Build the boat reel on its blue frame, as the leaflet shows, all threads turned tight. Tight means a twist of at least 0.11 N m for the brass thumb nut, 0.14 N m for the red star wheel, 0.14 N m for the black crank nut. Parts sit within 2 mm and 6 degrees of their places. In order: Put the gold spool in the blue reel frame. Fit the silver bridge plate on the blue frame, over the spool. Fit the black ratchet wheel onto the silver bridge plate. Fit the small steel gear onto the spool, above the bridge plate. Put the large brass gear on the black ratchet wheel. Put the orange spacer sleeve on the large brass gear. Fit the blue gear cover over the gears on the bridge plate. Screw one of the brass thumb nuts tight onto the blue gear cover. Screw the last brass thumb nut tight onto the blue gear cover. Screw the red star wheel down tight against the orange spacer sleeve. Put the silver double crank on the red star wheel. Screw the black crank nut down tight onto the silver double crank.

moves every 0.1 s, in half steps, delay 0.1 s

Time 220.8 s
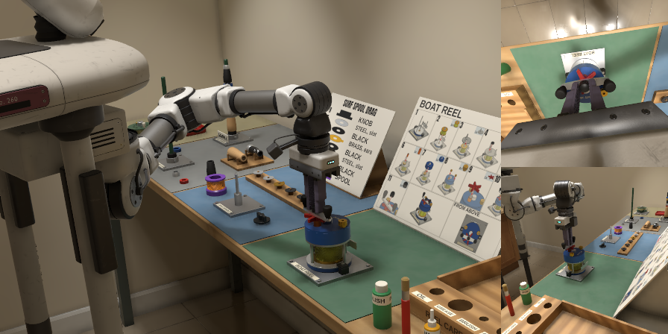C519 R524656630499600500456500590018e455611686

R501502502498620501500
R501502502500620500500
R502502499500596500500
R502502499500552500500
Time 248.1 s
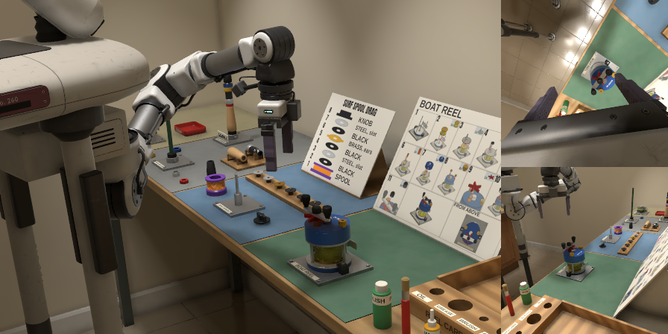C519 R507627626499600500532501595110e446598685

hold
hold
hold
hold
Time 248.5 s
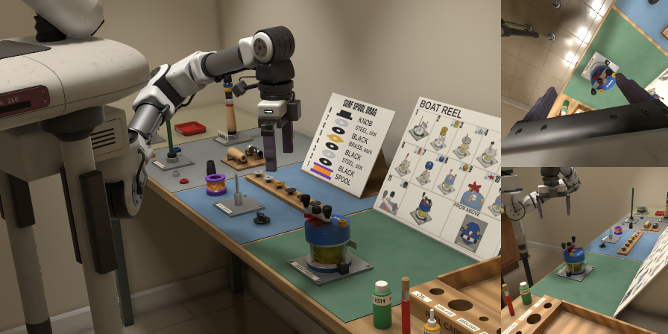C519 R507627626499600500532501595110e446598685

hold
hold
hold
hold
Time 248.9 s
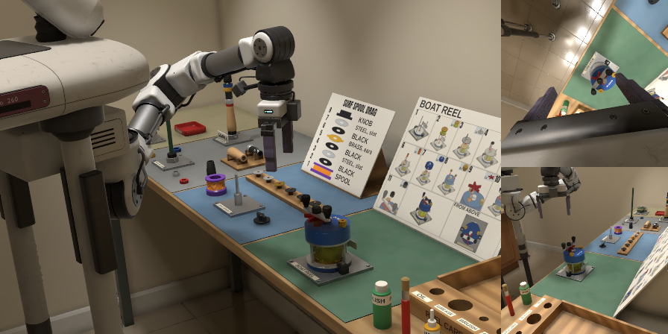C519 R507627626499600500532501595110e446598685

done
